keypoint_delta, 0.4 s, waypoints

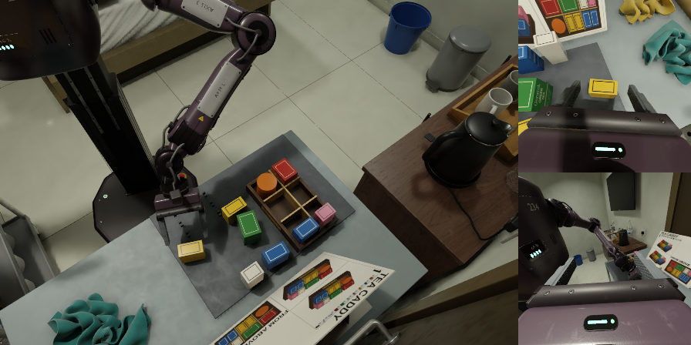R -509 538 394, 93 7 37, 36 11 -92, 110. L -171 898 313, 15 73 -67, -97 0 -22, 89. Base. Camera 1015, 2 87 49, 100 -2 0

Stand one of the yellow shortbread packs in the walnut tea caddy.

R500500500500500500500500500 L507545480501500500501500500 B500500500
